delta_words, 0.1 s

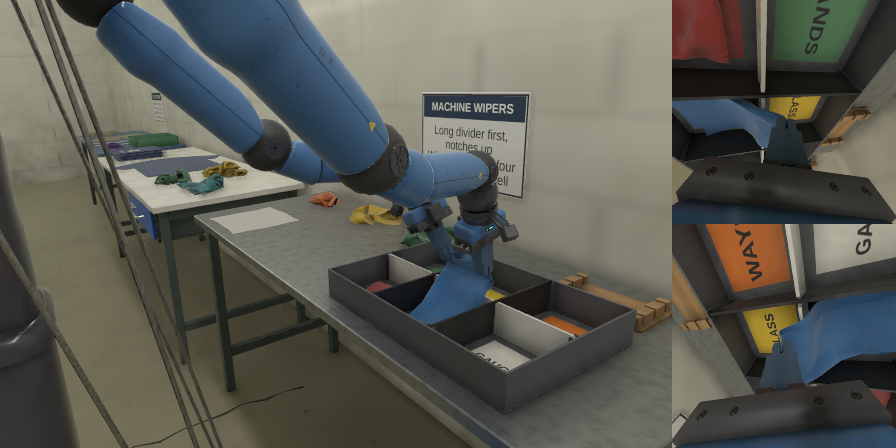R 286 385 932, 18 95 26, -83 29 -47, 3. L 231 387 1027, 43 88 -21, 83 -29 47, 2. Base. Camera 512, -1 29 96, 100 5 0

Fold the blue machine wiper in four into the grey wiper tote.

R left 3 up 6 away 3 tipright 1 close 2 L left 3 up 7 away 3 tipaway 0 close 2 B500500500
